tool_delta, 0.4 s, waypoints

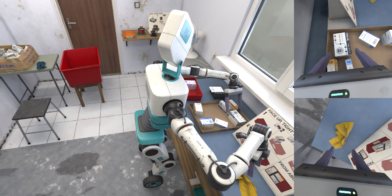R 577 805 323, 22 94 -26, 78 -1 62, 75. L 714 876 828, 13 84 -53, -97 0 -25, 102. Base. Camera 955, 1 68 73, 100 -1 0

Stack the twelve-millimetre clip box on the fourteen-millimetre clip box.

R500500500 L500500556500500500500
